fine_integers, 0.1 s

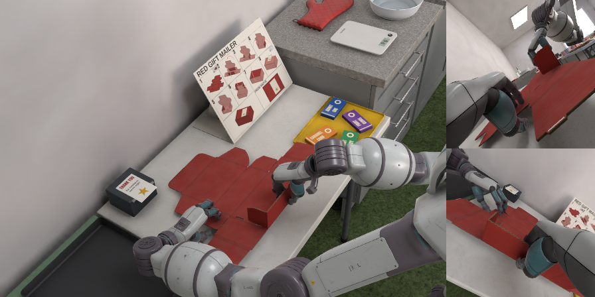R 550 27 98, 0 0 -100, 100 -1 0, 0, tips 21 50 150, 29 68 153, 7 68 153. L 724 194 40, -2 -64 -77, 1 77 -64, 37, tips 22 -29 153, 30 -86 155, 5 -87 155. Base. Camera 22 941 1338, 46 -55 -69, -81 -58 -8
55024,2720,9780,-22358,-22057,-95,0,2092,5049,15047,2880,6753,15290,661,6810,15274,72418,19443,4017,-210,-29432,10636,3677,2157,-2926,15280,3010,-8616,15454,531,-8671,15494,0,0,0

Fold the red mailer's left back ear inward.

55019,2719,9480,-22346,-22053,-55,0,2585,7730,13833,2888,4845,14422,690,5870,14813,72353,17296,4018,-216,-29437,10642,3705,2180,-2944,15282,3013,-8610,15457,545,-8677,15511,12,-8,-2
